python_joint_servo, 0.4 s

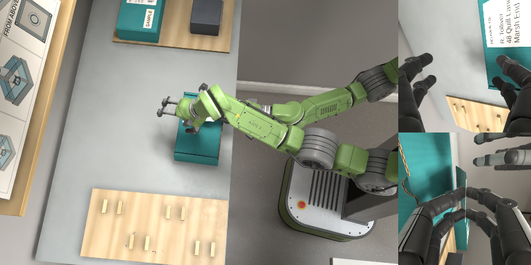R joints -36 -16 48 66 -53 -39 73, 633 57 121, 98 12 -15, 14 2 99, 0, tips 18 -3 146, 18 8 146, -18 6 146, -18 -5 145. L joints -6 27 56 30 32 -101 29, 742 129 168, 48 -7 -87, -87 12 -48, 89, tips 18 52 147, 18 -53 147, -18 -53 147, -18 53 147. Torso joints 735. Base. Camera 557 551 1287, 9 -33 -94, -97 -25 0
right.servo_j([-0.635, -0.287, 0.833, 1.154, -0.920, -0.677, 1.270])
right.gripper.move(0.000)
right.move_thumb(0.018, -0.003, 0.146)
right.move_index(0.018, 0.008, 0.146)
right.move_middle(-0.018, 0.006, 0.146)
right.move_ring(-0.018, -0.005, 0.145)
left.servo_j([-0.097, 0.463, 0.975, 0.531, 0.566, -1.761, 0.508])
left.gripper.move(0.089)
left.move_thumb(0.018, 0.052, 0.147)
left.move_index(0.018, -0.053, 0.147)
left.move_middle(-0.018, -0.053, 0.147)
left.move_ring(-0.018, 0.053, 0.147)
torso.move(0.735)
base.move(0.000, 0.000, 0.000)

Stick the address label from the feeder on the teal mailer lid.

right.servo_j([-0.629, -0.303, 0.909, 1.104, -0.748, -0.734, 1.155])
right.move_thumb(0.018, 0.010, 0.139)
right.move_index(0.018, -0.010, 0.137)
right.move_middle(-0.018, -0.011, 0.137)
right.move_ring(-0.018, 0.009, 0.139)
left.servo_j([-0.196, 0.611, 0.788, 0.451, 0.449, -1.599, 0.533])
left.gripper.move(0.090)
left.move_thumb(0.018, 0.053, 0.147)
